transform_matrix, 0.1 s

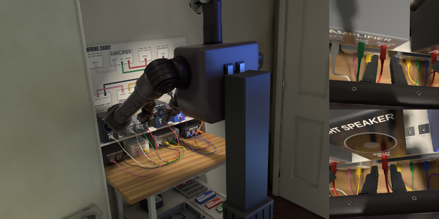R 626 -133 1041, 55 19 -81, 1 -98 -22, 21. L 625 -1 1042, 56 -19 -81, -1 -98 22, 21. Base. Camera -714 736 1565, 81 -52 -27, -56 -82 -7
right matrix: 0.837 0.008 0.548 0.626 -0.115 -0.975 0.190 -0.133 0.536 -0.222 -0.815 1.041; gripper: 0.021
left matrix: 0.831 -0.011 0.556 0.625 0.113 -0.976 -0.189 -0.001 0.544 0.220 -0.810 1.042; gripper: 0.021
base: 0.000 0.000 0.000

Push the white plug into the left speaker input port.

right matrix: 0.834 -0.018 0.552 0.592 -0.123 -0.980 0.154 -0.134 0.538 -0.196 -0.820 1.052; gripper: 0.060
left matrix: 0.828 0.023 0.561 0.588 0.128 -0.981 -0.148 0.003 0.547 0.194 -0.815 1.052; gripper: 0.060
